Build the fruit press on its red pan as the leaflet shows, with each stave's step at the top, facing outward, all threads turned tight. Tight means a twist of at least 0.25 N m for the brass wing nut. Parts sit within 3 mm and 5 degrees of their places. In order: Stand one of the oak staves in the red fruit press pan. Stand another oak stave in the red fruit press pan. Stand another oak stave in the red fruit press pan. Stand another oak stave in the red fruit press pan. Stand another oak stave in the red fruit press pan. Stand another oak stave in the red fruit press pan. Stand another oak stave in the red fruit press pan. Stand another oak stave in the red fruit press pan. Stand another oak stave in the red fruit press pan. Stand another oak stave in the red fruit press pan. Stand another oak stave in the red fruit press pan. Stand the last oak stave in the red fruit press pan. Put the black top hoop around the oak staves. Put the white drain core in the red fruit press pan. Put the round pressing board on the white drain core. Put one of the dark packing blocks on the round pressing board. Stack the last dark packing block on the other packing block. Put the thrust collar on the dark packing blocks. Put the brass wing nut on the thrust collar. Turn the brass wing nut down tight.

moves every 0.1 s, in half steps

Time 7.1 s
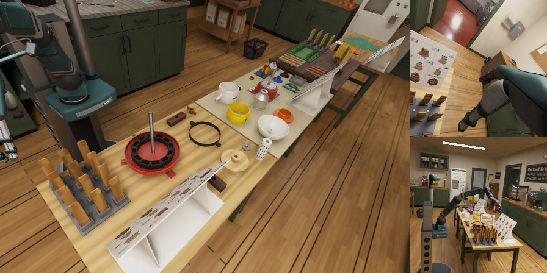C545 R410593328500600500534500406096t515488623i521606624m504606625e369580429

hold
R500496500
R500486500e500488500
R500474500e499472502
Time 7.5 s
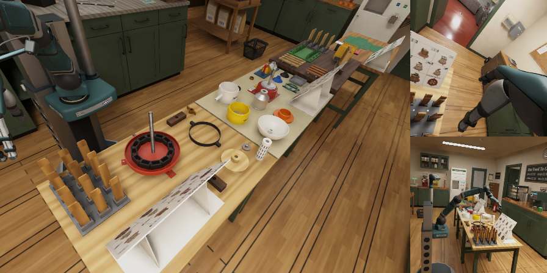C545 R410591328500600500534500406096t515488623i521606624m504606625e369580429

R500462500e499458502
R500452500e502458497
R500444500e503460492
R500450500e502460494
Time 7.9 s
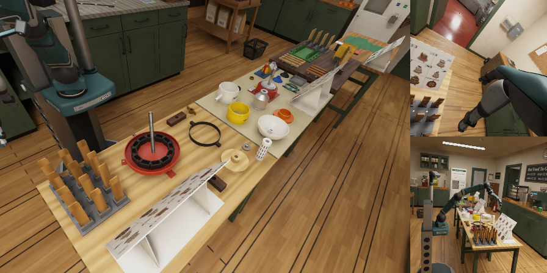C545 R410581328500600500534500406096t515488623i521606624m504606625e370572428

R500454500e501458498
R500456500e500458500
R500456500e500458500
R500458500e499456502
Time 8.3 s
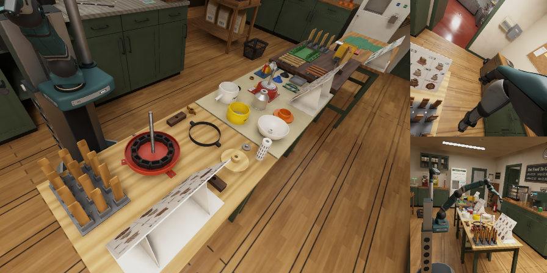C545 R410572328500600500534500406096t515488623i521606624m504606625e370563428

R500460500e499456502
R500458500e499456502
R500456500e500456500
R500454500e500456500
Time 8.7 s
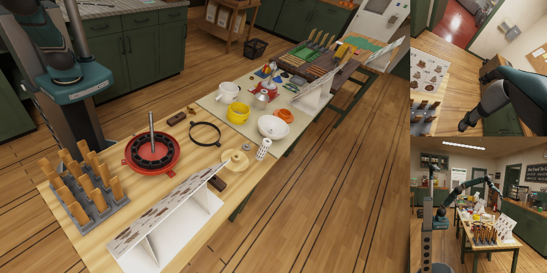C545 R410563328500600500534500406096t515488623i521606624m504606625e370554428

R500456500e500456500
R500456500e500456500
R500460500e498454503
R500468500e496450509
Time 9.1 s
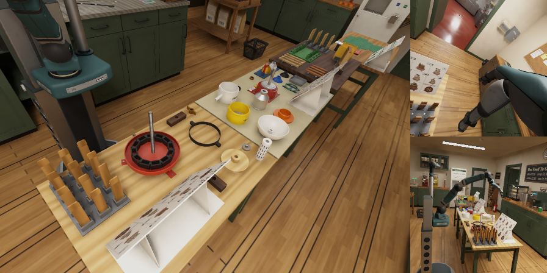C545 R410555328500600500534500406096t515488623i521606624m504606625e370545428

R500482500e497464508
hold
hold
hold
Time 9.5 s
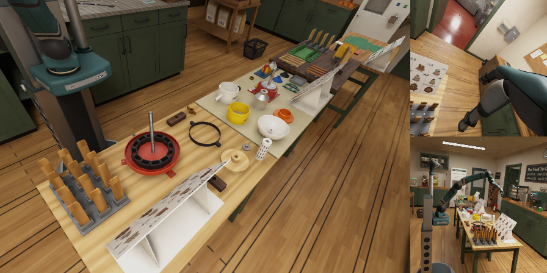C545 R410553328500600500534500406096t515488623i521606624m504606625e369540429

hold
hold
Rt515509502i501506498m500502500
Rt545536498i502518491m500514497
Rt559566481i504527484m500523494
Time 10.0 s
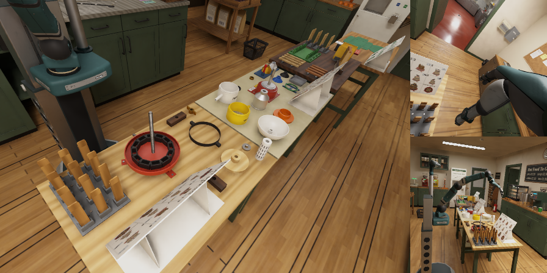C545 R410553328500600500534500406096t534499625i522612622m504611625e369541429

Rt540586461i504530477m500535485
Rt501582454i503519483m500528484
Rt479554468i502510489m500521484
Rt480524487m500509492
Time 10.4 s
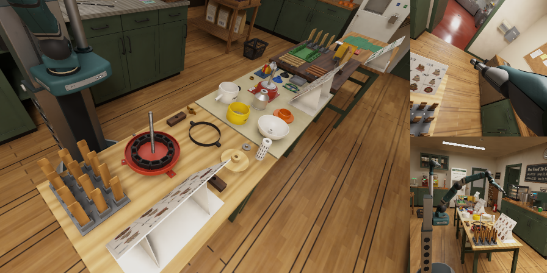C545 R410553328500600500534500406033t569595578i526638604m504648608e369541429

Ri500497501m501501499
Rt499500501i498476511m501482512
Rt504496503i497455507m501456515
Rt503496503i498451497m500447506
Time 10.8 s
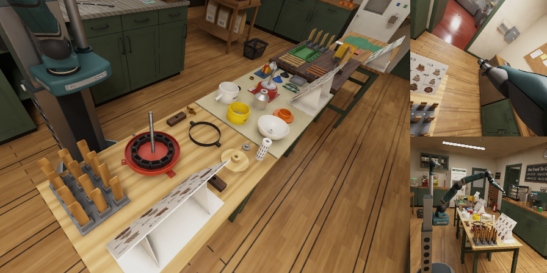C545 R410553328500600500534500406006t561600577i524612615m505630617e369541429

Rt501497502i499471492m500457496
Rt502498501
Rt503498501i500495497m500491496
Rm500495497
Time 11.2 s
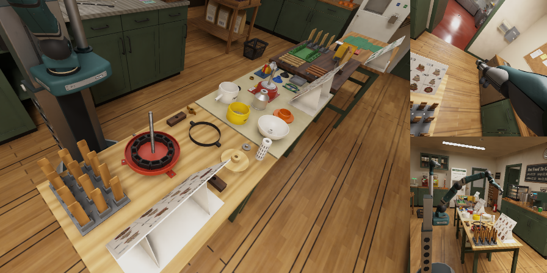C545 R410553328500600500534500406000t564597579i523582607m505587613e369541429

R502500501i499486491m500483491
R502508511505506496500i499487492m500484491
R506518523513514492500i500488492m500486492
R510532546522526486500i500495497m500495496
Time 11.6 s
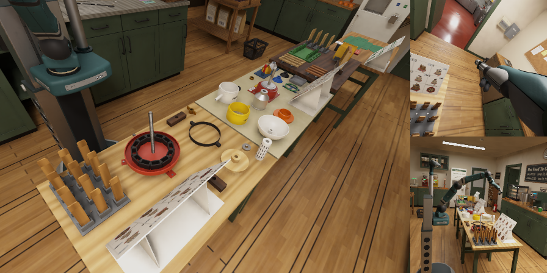C545 R410555331503600504529503404000t565596580i522568597m505570603e369539431

R513548562530538481500i500497498m500497498
R512558578535546480500t499500500i500497498m500497497
R509562586537550484500i500496497m500496497
R504566590536552486500t499500500i500496496m500496496
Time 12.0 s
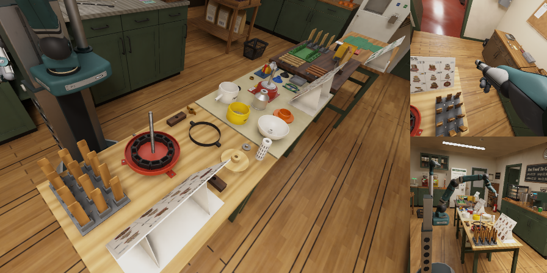C545 R413566346520595523501523403000t564596580i523563594m505565599e366533442

R498568593537554489500t498501500i500496496m500496496
R492570598534554492500t497501499m500497497
R488572600534556496500t501499500i500500499m500499499
R481574603533556498500i500501501
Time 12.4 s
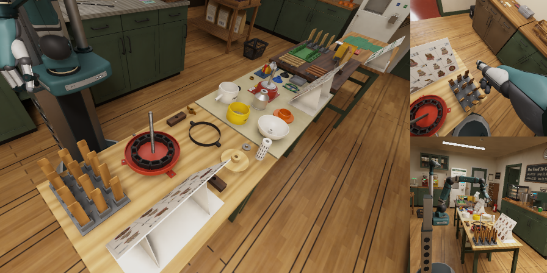C545 R413578364535588533472543414000t561597579i523560591m505561596e362529455

R477576602531556501500i500501501
R470572601528554505500
R468568594526550508500
R474552574520538506500
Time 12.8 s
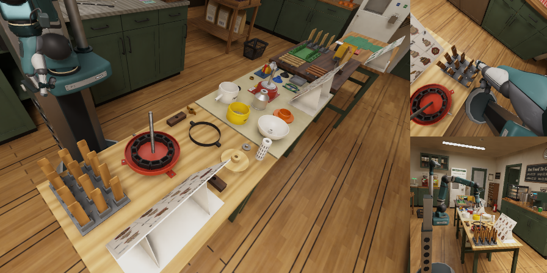C545 R408595387549581533440559446000t564596580i523561591m505562596e357527467

R480536551513526506500
R489518527508514503500
R496508509
R500502500
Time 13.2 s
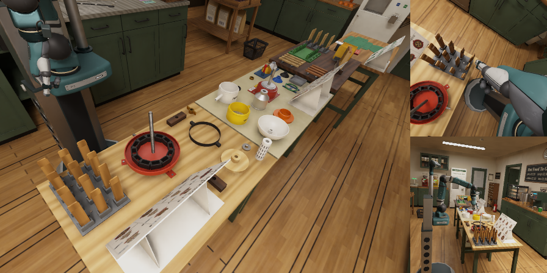C545 R406600394551580531432560458000t564596580i522561591m505562596e355526471

hold
Rt505495502
Rt503493503
Rt501494502
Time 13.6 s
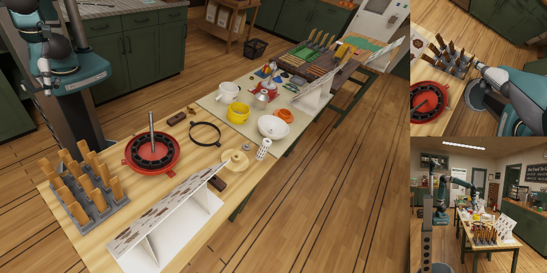C545 R406600394551580532432560458000t567592581i522561591m505562596e355526471

Rt515484505
Rt521479505
Rt521478505
Rt517475503
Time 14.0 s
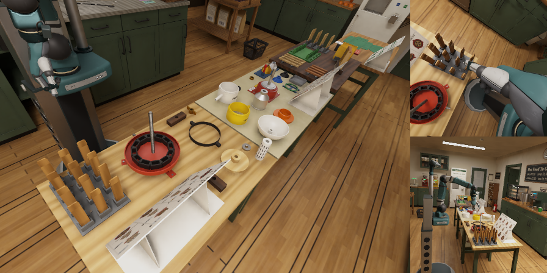C545 R406600394551580532432560458000t585572587i522561591m505562596e355526470

Rt514472502
Rt509471504
Rt504473504
Rt501473504
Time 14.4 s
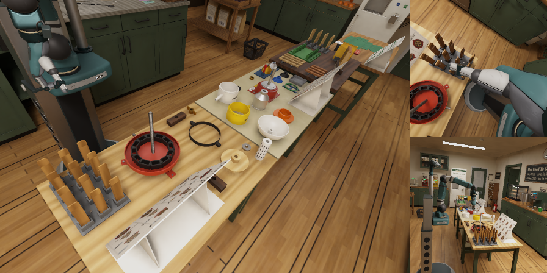C545 R406600394551580532432560458008t598539592i522561591m505562596e355526470

Rt500472501
Rt501472497
Rt503487495
Rt498497500
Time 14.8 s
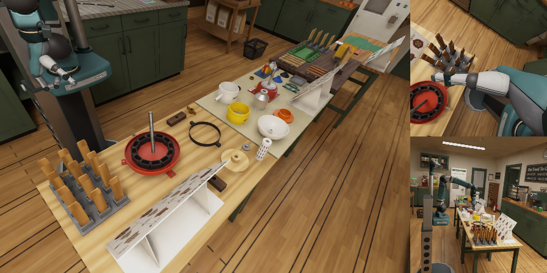C545 R406600394551580532432560458038t600508591i522561591m505562596e355526470

Rt494515506
Rt490522510
Rt487519511
Rt483519512
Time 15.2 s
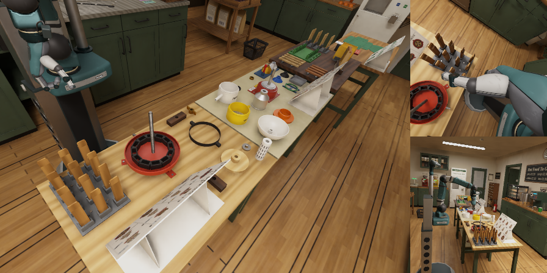C545 R406600394551580532432560458019t590527600i522561591m505562596e355526470

Rt482512511
Rt484505510
Rt490502505
Rt495502502
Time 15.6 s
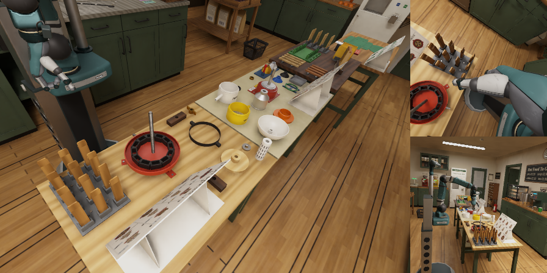C545 R406600394551580532432560458010t572537612i522561591m505562596e355526470

Rt498503500
Rt498503500
Rt493503502
Rt487502504
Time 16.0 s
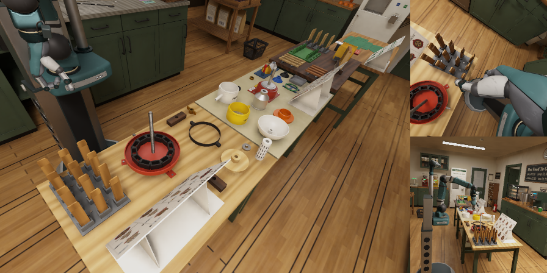C545 R406600394551580532432560458006t567541614i523561591m505562596e355526470

Rt484501506 B508500496
Rt483501505 B523500490
Rt482502504 B540499483
Rt482502503 B550499479
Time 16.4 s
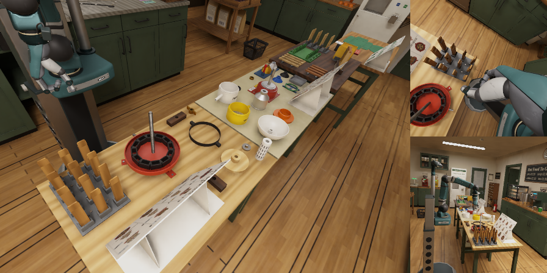C545 R410600388552580530431560459004t545542621i522561591m505562596e361526465

R502502497t482502502 B551499479
Rt482502501 B544499482
R496498502500500500500t483502500 B531500486
hold
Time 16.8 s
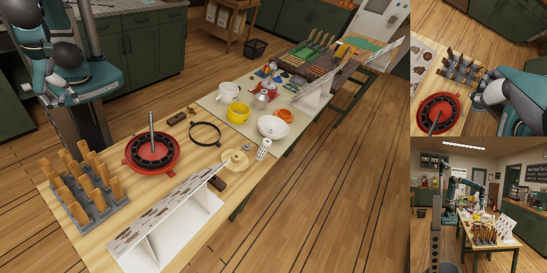C545 R419600373553580528429560463002t522545623i522561591m505562596e375526453

hold
hold
hold
hold
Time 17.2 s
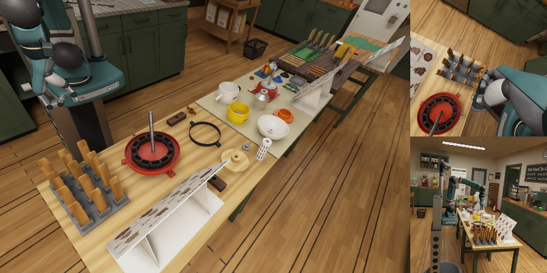C545 R419600373553580528429560463001t517545622i523561591m505562596e375526453

hold
hold
hold
hold
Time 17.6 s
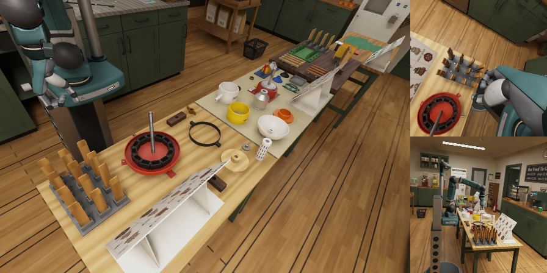C545 R419600373553580528429560463001t517545622i523561591m505562596e375526453

hold
R500496500
R500474500
R500454500500502500500
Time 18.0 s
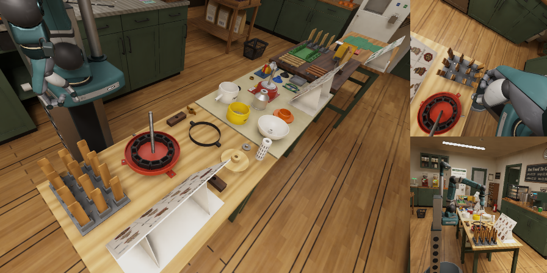C545 R419598373553580528429560463001t517545622i523561591m505562596e375526453

R495454504500512500500
R492478507500526500500
R486536513500548500500
R479590516500566500500
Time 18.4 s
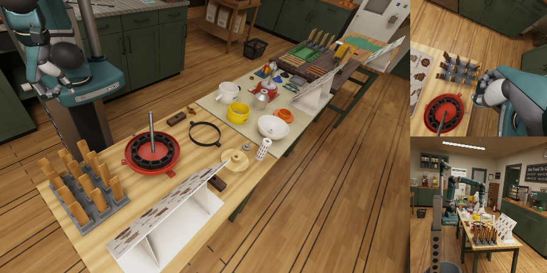C545 R418595374558580517424560477001t517545622i522561591m505562596e374526456

R476622518500576500500
R473630519500580500500
R472632521500582500500
R472630521500582500500
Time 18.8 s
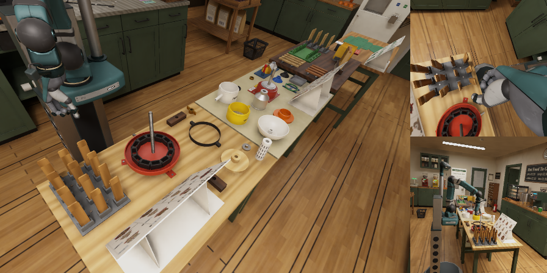C545 R413621376558580484423560521001t517545622i523561591m505562596e373526457

R473628519500576500500
R477622517502566501500
R484598512502542501500
R493570505500518500500
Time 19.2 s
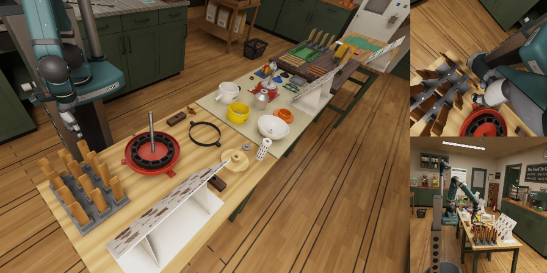C545 R408646379545580461440560553001t517545622i523561591m505562596e378527447

R497536501
hold
hold
hold
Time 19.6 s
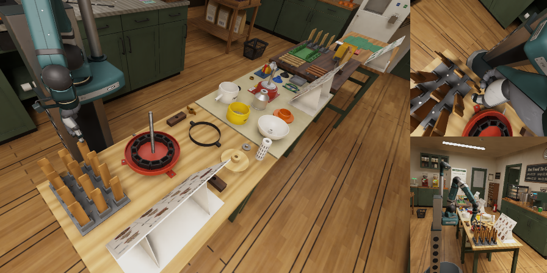C545 R407650379545580460441560553001t517545622i523561591m505562596e379527444

R500500500
R500502500
R500514500
R500528500500502500500
R500536500
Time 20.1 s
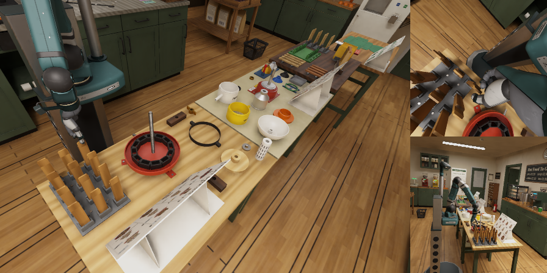C545 R407653379545580460441560553001t517545622i523561591m505562596e380528441

R499540502
R499538502
R500532500
R500518500
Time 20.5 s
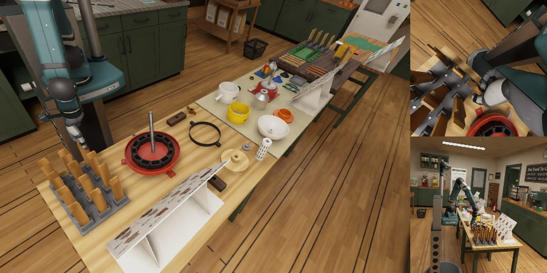C545 R407660379545580459441560554001t517545622i523561591m505562596e383530435

hold
R499500502
hold
Rt501509496
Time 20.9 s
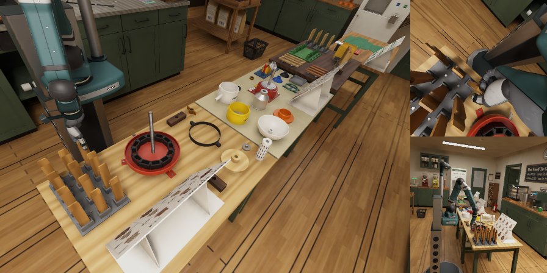C545 R407662379545580459441560554001t517545622i523561591m505562596e383530434

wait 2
Rt501506497
hold
Rt501504498
hold
Rt501503498
Rt501502498
hold
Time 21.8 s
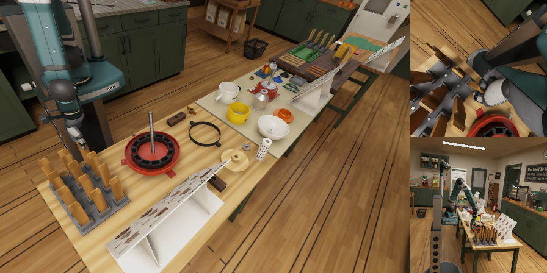C545 R407661379544580459441560554000t518552619i523561591m505562596e383530434

hold
R500478500t502507496
R500450500t502509496
R500422500t502510495
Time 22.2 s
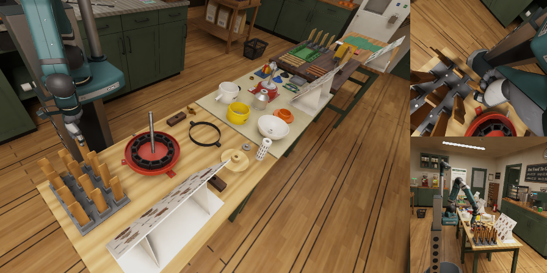C545 R407655379545580459441560554000t519553618i523561591m505563596e381529438

R500404500t502511494
R501394498t502510495
R501392498500498500500
R505392498500494500500
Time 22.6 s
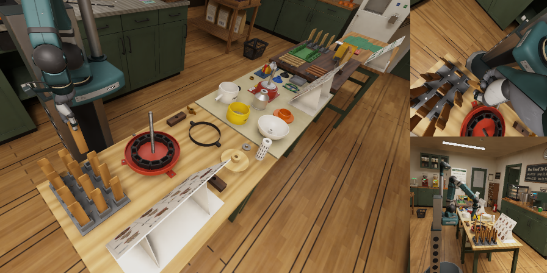C545 R407634379545580459441561553000t519554618i523562591m505563595e374526454

R516394500502484501500
R542410503502456501500
R569430504500428500500
R591470506500404500500
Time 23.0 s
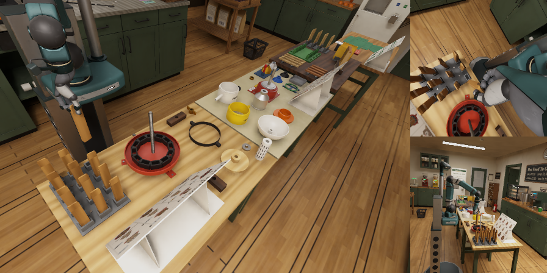C545 R418617381556580478426560529000t519554618i523562591m505563596e371526461

R603502508500392500500
R606522507500390500500
R606526507500390500500
R603528508498390499500
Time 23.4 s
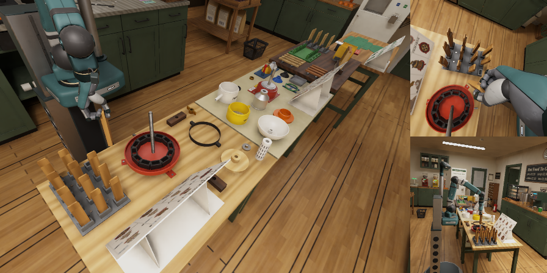C545 R439621384555580524426560469000t519554618i523562591m505563596e378527450

R602530507498390499500
R600530506498392499500
R597534504498398499500
R580556501498418499500
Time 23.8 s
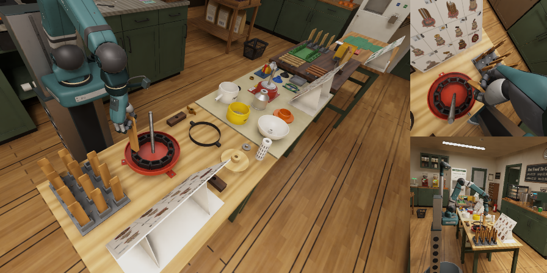C545 R458627386524580555467560427000t519554618i523562591m505563596e392530438

R557576500498440499500
R531578499498466499500
R512564500
R502538501498498499500
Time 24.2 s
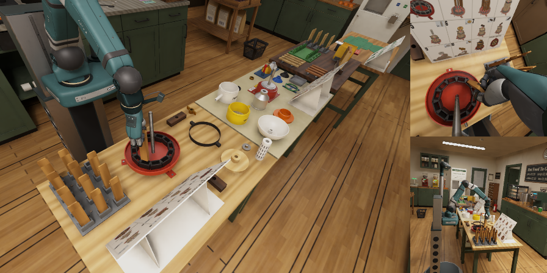C545 R463640387512580559483560422000t519554618i523562591m505563596e402535430

R500514500
hold
hold
hold
R496512502500494500500
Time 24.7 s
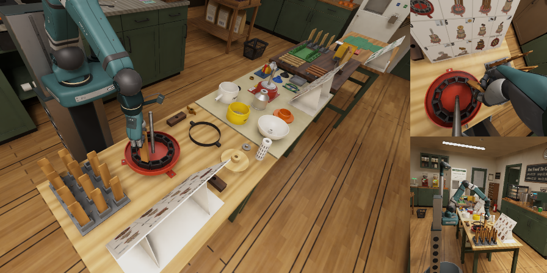C545 R463642387512580559484560422000t519554618i523562591m505563596e402536430

R495522504500488500500
R496528502500490500500
R499526502
R500526500
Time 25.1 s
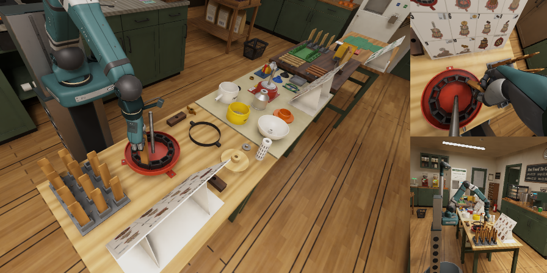C545 R463648387509580560488560421000t519554618i523562591m505563596e404537428

R500528500500504500500
R503530499500508500500
R503530499500510500500
R502520501
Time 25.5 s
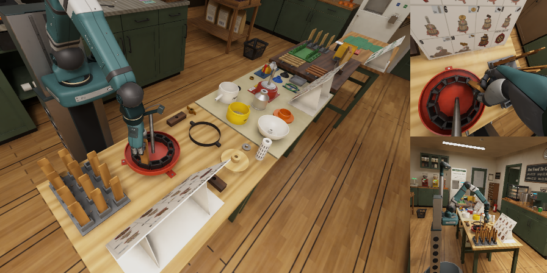C545 R463653387511580559485560422000t519554618i523562591m505563595e407539426

Rt501503498
R500504500500502500500t500502498
R500504500t500501499
hold
Rt501493503m500501500
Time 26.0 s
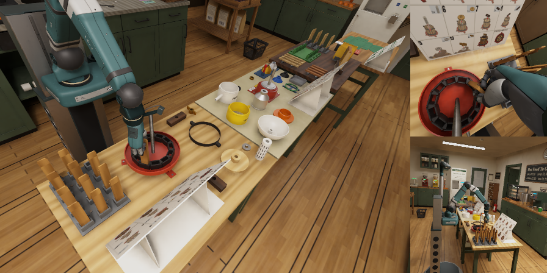C545 R463654387513580559484560422000t518552618i523561592m505562595e407539426

Rt500488505
Rt500484506
Rt505491503m500499500
Rt505501500m500499500
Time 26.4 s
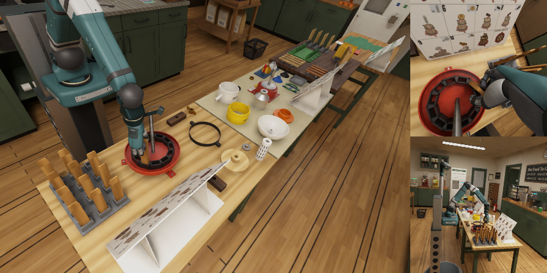C545 R463654387512580559483560422009t520538624i523561592m505563595e407539426

Rt502506498
Rt497507498
Rt495506499
Rt496504499
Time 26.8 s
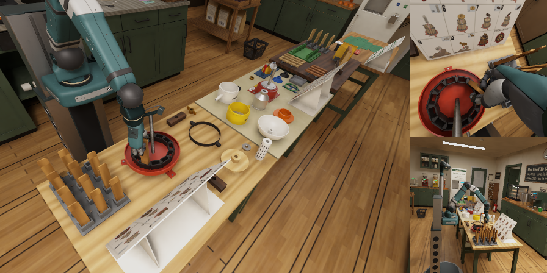C545 R463654387512580559483560422002t520545622i523561592m505562595e407539426

Rt498503499
hold
Rt501500499
Rt500498500
R500496500t500497500
R500478500t501501499
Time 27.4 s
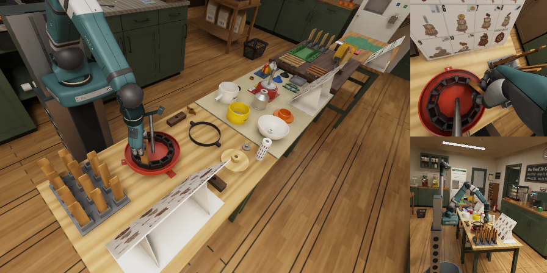C545 R463654387512580559483560422002t518545621i523561592m505562595e407539426

R498454499t499503499
R494424499500506500500t499504499
R484408496500520500500
R462430486500558500500
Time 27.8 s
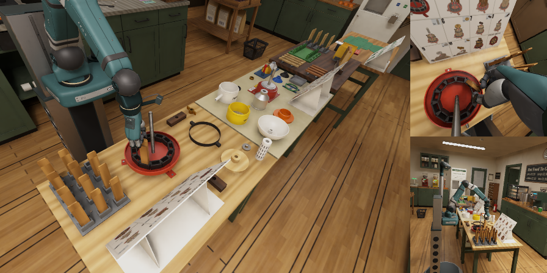C545 R462643387514580558481560422000t517548620i523561592m505562595e401535431

R436470475500594500500
R421506469502616501500
R417524469502620501500
R413532467502622501500
